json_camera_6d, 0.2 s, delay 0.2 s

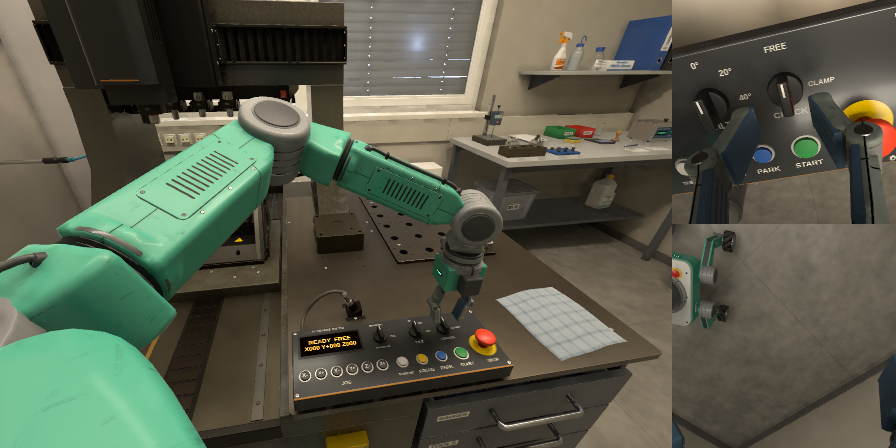R 560 224 -109, 0 88 48, 71 34 -62, 116. L 220 180 565, 0 88 47, 99 -7 14, 35. Base. Head 45 28. Camera 467, 0 -88 -48
{"right": {"position": [0.560, 0.224, -0.109], "rotation": [0.707, -0.338, 0.621, 0.707, 0.337, -0.621], "gripper": 0.116}, "left": {"position": [0.220, 0.180, 0.565], "rotation": [-0.153, -0.470, 0.870, 0.988, -0.071, 0.135], "gripper": 0.035}, "base": [0.000, 0.000, 0.000], "head": [0.784, 0.496]}

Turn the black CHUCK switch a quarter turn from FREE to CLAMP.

{"right": {"position": [0.560, 0.224, -0.109], "rotation": [0.707, -0.338, 0.622, 0.707, 0.337, -0.621], "gripper": 0.116}, "left": {"position": [0.221, 0.199, 0.581], "rotation": [-0.152, -0.470, 0.870, 0.988, -0.071, 0.134], "gripper": 0.035}, "base": [0.000, 0.000, 0.000], "head": [0.783, 0.496]}
